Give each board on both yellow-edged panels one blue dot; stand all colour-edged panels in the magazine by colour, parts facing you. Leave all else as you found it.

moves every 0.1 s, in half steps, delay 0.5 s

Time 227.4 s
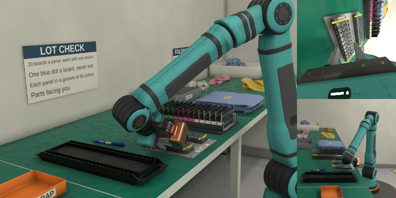C512 R511593520544559568532419550043

hold
hold
hold
R502498501500500500460
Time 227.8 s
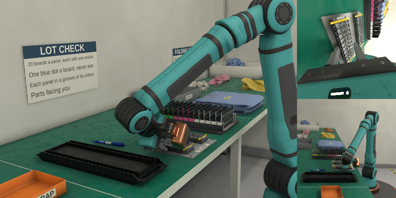C512 R512594522544559568532419550043

R502498501500500500460
R502498501500500500469
hold
hold
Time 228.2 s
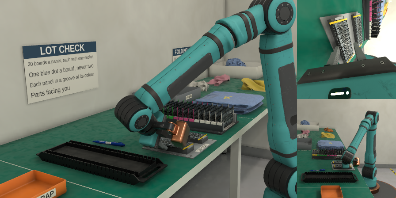C512 R512592522544559568532419549044

hold
R503492499
R504464502497500503500
R506430507
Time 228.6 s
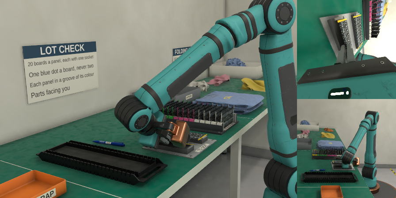C512 R512592522544558568532419549005

R508396521495506506500
R509380543497514512500
R511392577495528522500
R509418607493542530500
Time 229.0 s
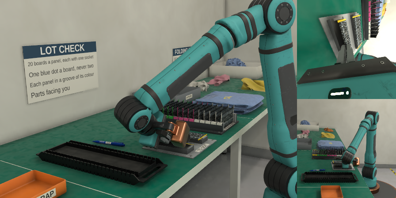C512 R512591522545557569531418548004

R508448629493552536500
R506466639492556538500
R502474641493558541500
R501478643492558542500
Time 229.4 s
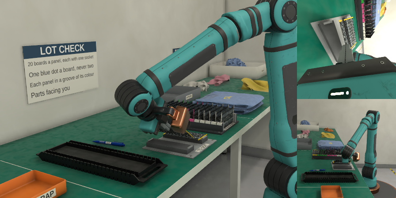C512 R513577526545560566536420549000

R501478643492558542500
R501478645492558542500
R500478647492558542500
R498478646492558542500
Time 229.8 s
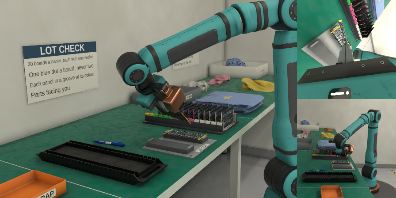C512 R514568545548572550562432539000

R498478646492558542500
R497478648492558542500
R496478650493560541500
R494478649493560541500
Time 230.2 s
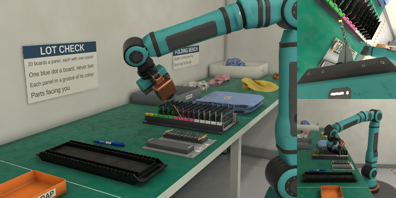C512 R514566564545583533582447521000

R494476649493560541500
R493484646493558541500
R493506637494552539500
R493534618496544533500
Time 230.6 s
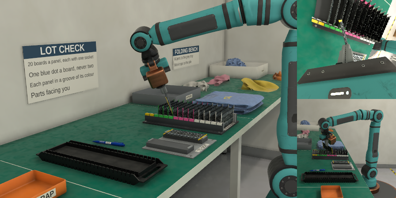C512 R513562590531594514595470491000

R496558582498530523500
R499564546499518513500
R501548518
R500526504
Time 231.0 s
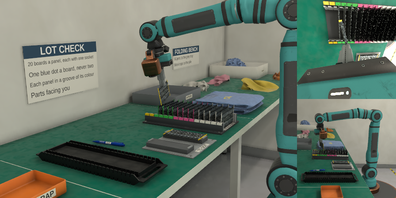C512 R512559613513599503591489461000

hold
hold
hold
hold
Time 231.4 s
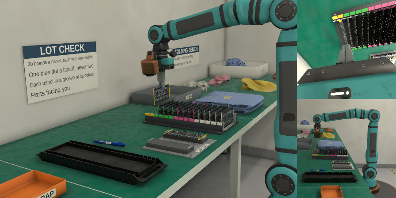C512 R512567626501600500584499446000

hold
R501514498
R500528500
R500538500
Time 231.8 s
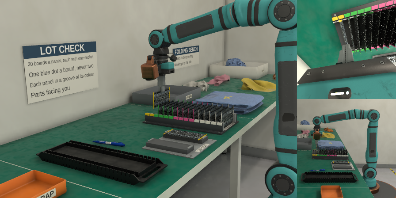C512 R512569626500600500584500446000

R500540500
R503540499
R503540499
R503542499
R501540498
R501528498
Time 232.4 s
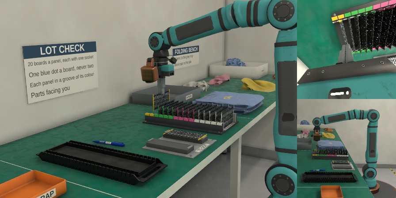C512 R511574626500600500584500446000

R501516498
R503504499501500503500
hold
hold
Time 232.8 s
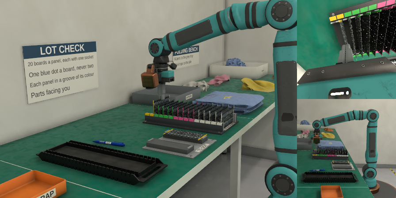C512 R511580626500600500584500446000

R502500501500500500500
hold
hold
hold
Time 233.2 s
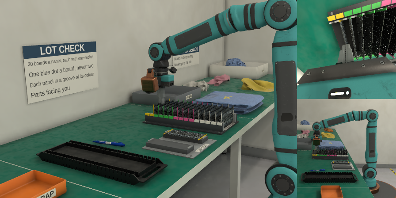C512 R511583626500600500584500446000

R503500499500500500513
hold
hold
hold
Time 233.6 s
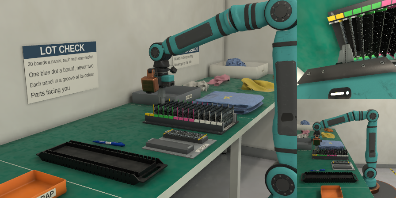C512 R511583626500600500584500446000

R501482498
R501454498
R503428484500494496500
R508412458503482488500
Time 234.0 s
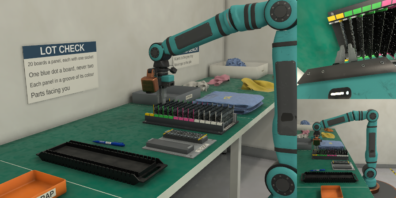C512 R511584626500600500584500446013

R513424422505468478500
R516452391508454468500
R519482370509446460500
R518502361508440458500
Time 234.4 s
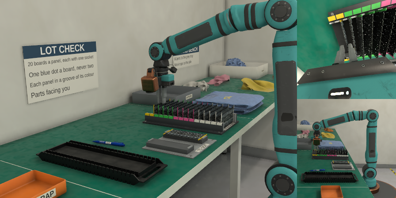C512 R511582626500600500584500446013

R517510359509438456500
R517510359509438456500
R517510359509438456500
R517510361509440456500
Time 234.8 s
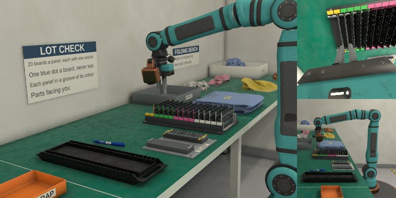C512 R513570617509600503590494457013

R517510361509440456500
R517512361509440456500
R514510362509438456500
R514510362509438456500
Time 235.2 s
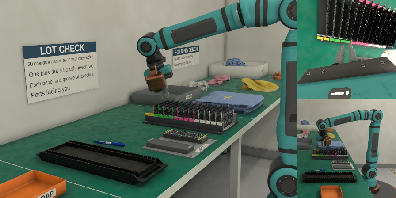C512 R515571593531594516595470491013

R511510363509440456500
R511510363509440456500
R513520370508442458500
R517536380507444459500
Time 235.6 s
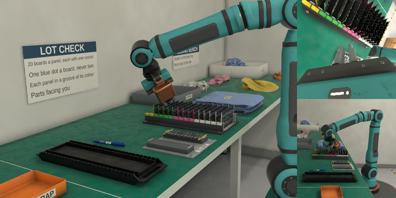C512 R517572574542585531586451515013

R519552410507452466500
R521562448504466476500
R518556480502482486500
R514538498
